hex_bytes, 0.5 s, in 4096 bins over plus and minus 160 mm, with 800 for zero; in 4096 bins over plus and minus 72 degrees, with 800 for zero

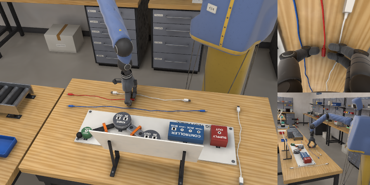R -91 1025 1039, 6 100 0, 17 -1 98, 23, tips 0 -23 159, 15 22 160, -15 22 160. Base. Camera 1028, -3 68 73, 100 5 0

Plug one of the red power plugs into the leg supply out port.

8168047FF800800800F308008388008007B47F98007AA800800800800
